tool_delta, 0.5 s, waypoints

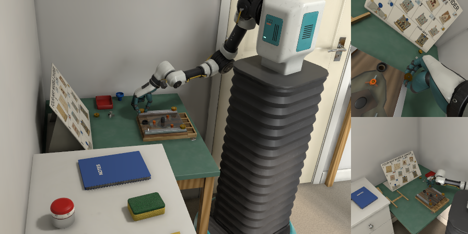R -104 917 1690, 0 100 0, -99 0 -14, 17, tips 15 32 123, 25 62 124, 5 65 124, -10 40 62, -21 39 56. Base. Camera 978, 3 49 87, 100 -6 0

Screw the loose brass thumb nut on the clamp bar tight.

R499502500500500541485t506539480i496481492m500480491r500500496l500501496 B500500500
